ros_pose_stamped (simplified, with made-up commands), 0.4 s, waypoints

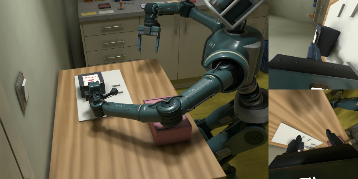R 456 -28 151, 1 40 -92, -100 2 0, 85. L 633 293 94, 56 -83 -4, -1 3 -100, 0. Base. Camera 58 1268 760, 30 -79 -54, -95 -32 -5
right_pose: {position: {x: 0.4558, y: -0.0283, z: 0.1508}, orientation: {x: -0.685, y: 0.699, z: 0.144, w: 0.145}}
right_gripper: {position: 0.0849}
left_pose: {position: {x: 0.6326, y: 0.2926, z: 0.0937}, orientation: {x: -0.208, y: 0.689, z: -0.663, w: 0.205}}
left_gripper: {position: 0.0002}
base: {forward: 0.0000, left: 0.0000, turn_left: 0.000}

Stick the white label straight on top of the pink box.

left_pose: {position: {x: 0.6432, y: 0.2747, z: 0.1886}, orientation: {x: -0.207, y: 0.690, z: -0.663, w: 0.204}}
left_gripper: {position: 0.0001}
base: {forward: -0.0003, left: 0.0001, turn_left: 0.000}
